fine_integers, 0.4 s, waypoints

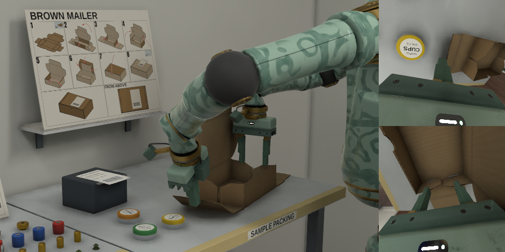R 426 -114 871, 0 -1 -100, 100 -2 0, 59. L 435 229 849, 5 -41 -91, -4 -91 41, 0. Base. Camera -176 1432 1280, 45 -87 -19, -89 -46 1
42638,-11370,87073,22397,21965,-63,5851,43518,22897,84887,27147,-471,758,0,0,0,0

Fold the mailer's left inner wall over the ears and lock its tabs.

42641,-11358,86128,22425,21934,9,5864,43623,19919,87762,25010,-359,801,1500,-8,-2,5
